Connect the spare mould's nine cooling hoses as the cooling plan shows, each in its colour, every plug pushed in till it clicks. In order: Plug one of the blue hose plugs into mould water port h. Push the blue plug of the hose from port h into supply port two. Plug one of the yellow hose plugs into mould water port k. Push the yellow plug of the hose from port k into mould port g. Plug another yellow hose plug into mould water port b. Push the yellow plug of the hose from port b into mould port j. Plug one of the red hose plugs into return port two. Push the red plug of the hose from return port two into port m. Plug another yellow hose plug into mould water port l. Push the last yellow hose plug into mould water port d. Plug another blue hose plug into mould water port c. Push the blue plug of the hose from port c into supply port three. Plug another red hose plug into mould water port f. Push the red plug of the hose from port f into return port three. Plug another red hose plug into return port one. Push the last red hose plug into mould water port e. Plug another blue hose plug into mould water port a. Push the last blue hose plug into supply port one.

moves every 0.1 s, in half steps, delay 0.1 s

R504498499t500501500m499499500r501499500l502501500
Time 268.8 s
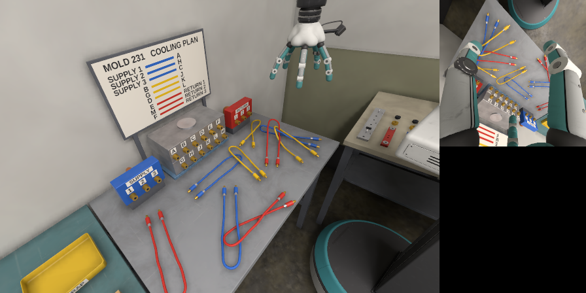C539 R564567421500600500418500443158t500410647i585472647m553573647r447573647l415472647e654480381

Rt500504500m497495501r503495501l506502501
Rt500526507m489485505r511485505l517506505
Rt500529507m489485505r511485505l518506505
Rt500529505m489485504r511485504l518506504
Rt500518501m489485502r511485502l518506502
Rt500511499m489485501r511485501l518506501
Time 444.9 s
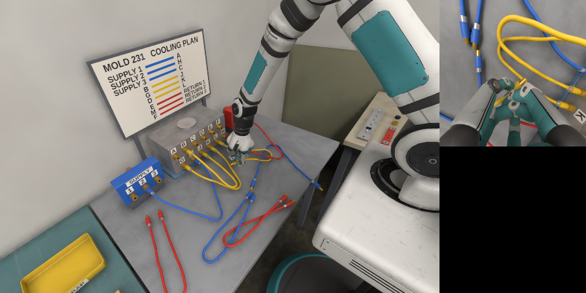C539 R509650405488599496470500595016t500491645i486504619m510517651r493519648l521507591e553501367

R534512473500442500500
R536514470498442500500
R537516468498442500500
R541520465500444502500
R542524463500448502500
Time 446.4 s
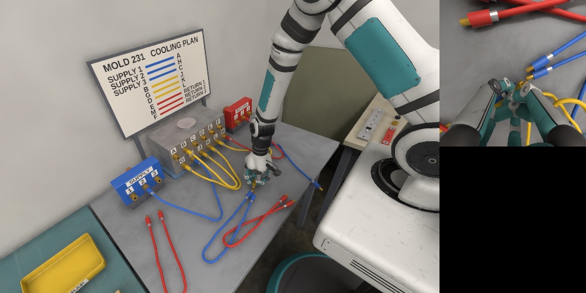C539 R525664389493599488409499542014t500494643i486504619m508518651r495519648l521507591e552506372

Rm514499500r487500500
Rt500487502m515499499r487499499
Rt500488501i498502497m503504499r498499499
Rt500497499i497503496m495503498r506498499
Rt500501499i496504494m490501497r512498499
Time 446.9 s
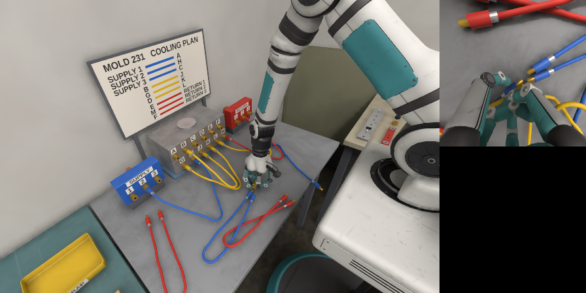C539 R526665389494599487409500542035t500479645i485504618m523517649r483520647l521507591e551506372

Rt500502501i495505493r512500500
Rt500501501i496504494r511499499
Ri498501498r503498500
Ri499500499r495498500
Rt500500501r492499500
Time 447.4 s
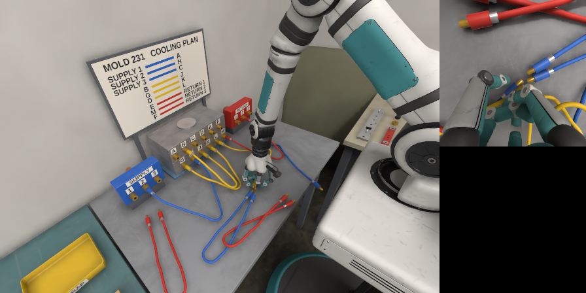C539 R526665389494599487409500542027t500479645i485505618m514519647r498520647l520508590e551506372

Ri498501497r487500500
Ri497501495r486499499
Ri496502493r486499499
R500490502i496503492
R498470507i498502497r499500501
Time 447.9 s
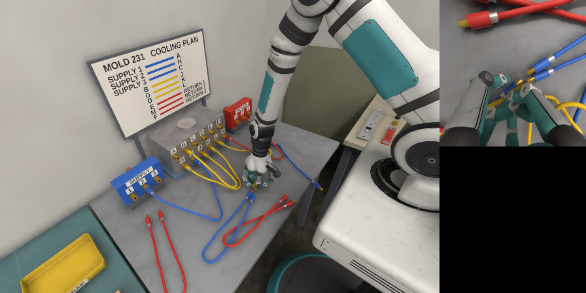C539 R526665389494599487409500542030t500479647i485504618m514519647r483519647l521508591e551506372

R496458509i499501499r507500501
R498460509t500499500r509500501
R500470506i499501499
hold
hold
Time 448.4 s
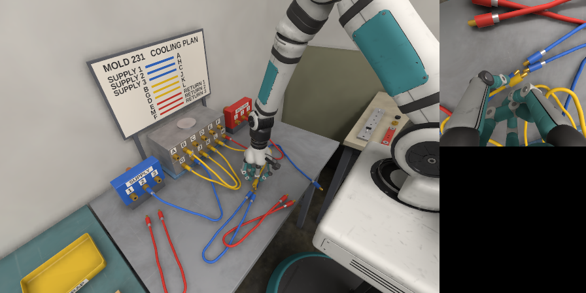C539 R525657391494599487409500542030t500478647i485504618m514519647r485519647l521507591e555501368

Rr501500499
hold
R502504500500504502500
R505516497500514502500
R505524497500516500500
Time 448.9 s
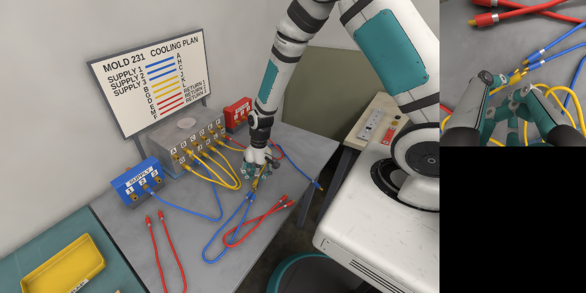C539 R524657391493599488410499543029t500478647i486504619m514519647r487518646l521507591e555501368

R503522497
R501514498500502500500
hold
R502500500
hold
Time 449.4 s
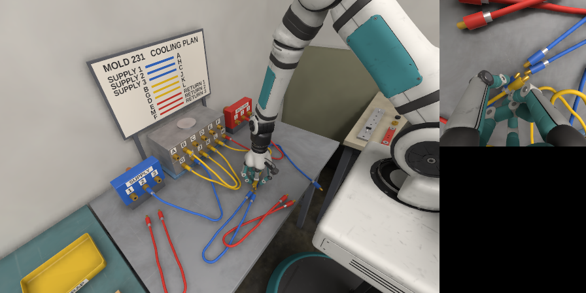C539 R525662390493599488413499550029t500478647i486504619m514519647r487518646l521507591e553504371

hold
hold
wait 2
Rt500510500m495494500r504494500
hold
Rm496494500r504494500
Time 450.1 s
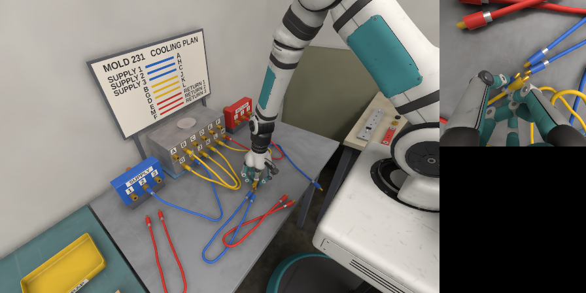C539 R525662390492599488413499550027t500480647i486504619m513518647r488517646l521507591e553504371

Rt500504500m496494500r504495500
Rt500506499m496493500r504494500
Rt500509496r504494499
Rt500514492m494491496r505493498
Rt500512493m492487492r507490495
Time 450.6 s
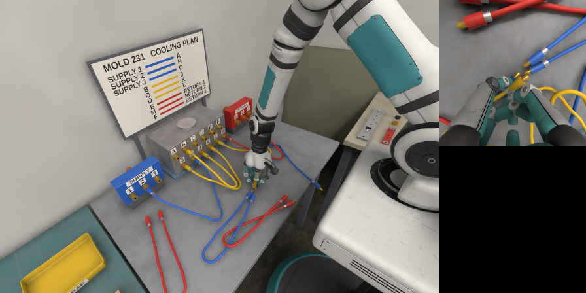C539 R525662390492599488413499550015t500485649i486504619m510514650r491513649l521507591e553504371

Rt500510493r508487492
Rt500509494m493487492r507488492
hold
hold
Rt500513493m498499498r502498499
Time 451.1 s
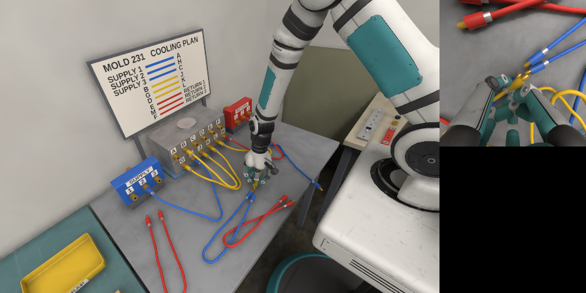C539 R525662390492599488413499550013t500484648i486504619m509511648r492510648l521507591e553504371

Rt500526487m489488491r510487491
Rt500525487r510486490
Rt500521488m489484489r510483488
Rm490483489
hold
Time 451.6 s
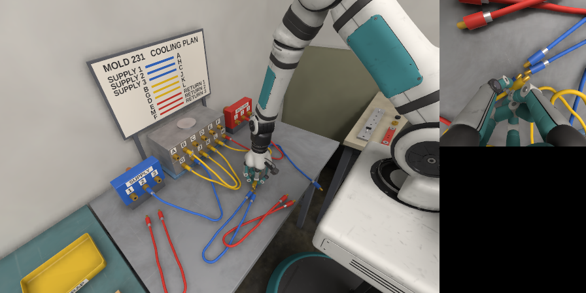C539 R525662390492599488413499550013t500488648i486504619m509514649r493513649l521507591e553504371

hold
hold
hold
R500490502
R498478507
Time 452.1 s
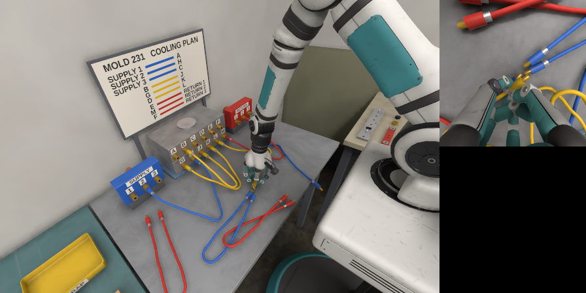C539 R525662390492599488413499550013t500487648i486504619m509513649r493513648l521507591e553504371

R484470520500504500500
R471466532500510500500
R464470536502526500500
R462474536501544498500
R465478533501554498500
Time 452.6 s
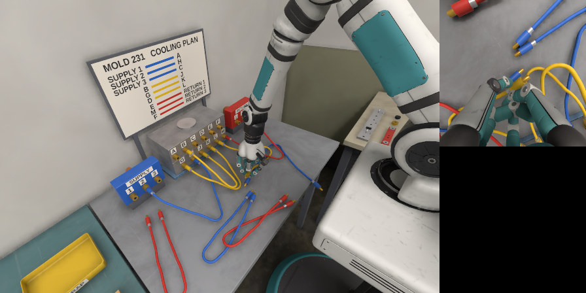C539 R518654397491599490422500562013t500487648i486504619m509513649r493513648l521507591e554501368

R470480530503556497500
R473482525503556497500
R475482523503558497500
R475484523501558498500
R475484523501556498500
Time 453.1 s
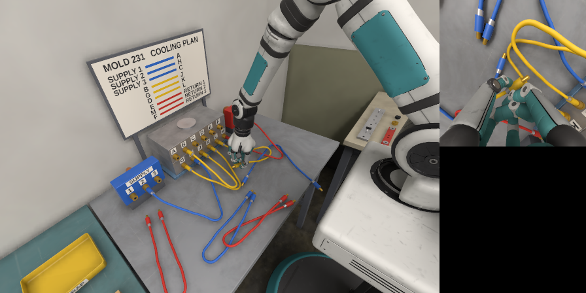C539 R509649405491600497464500593013t500486648i486504619m509512648r492512648l521507591e553501367

R477484524501556498500
R477482522501558498500
R477482522501558496500
R477482522499556496500
R475482525499556496500
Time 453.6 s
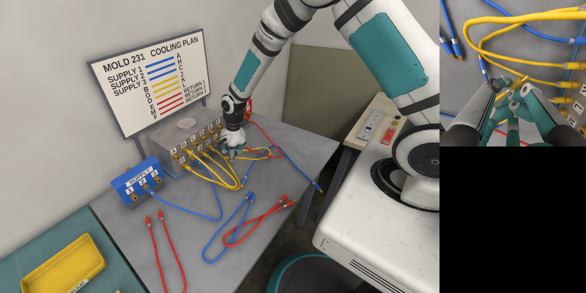C539 R502645412494600502518499598013t500486649i486504619m509512648r493512648l521507591e550502366

R473482525500558498500
R472480528500558498500
R468478531497556497500
R458478539498548499500
R450480547500536498500
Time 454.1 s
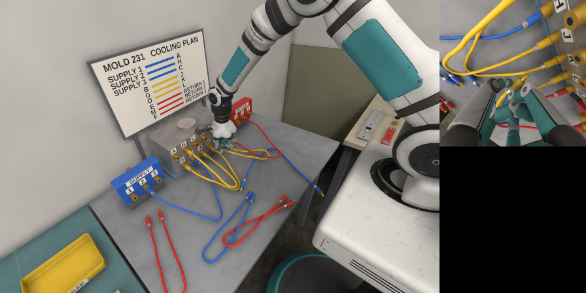C539 R494640420498600502565500576013t500487649i486504619m510512648r494513648l521507591e547505367

R453488545500520498500
R462496536
R479500522500502502500
hold
hold
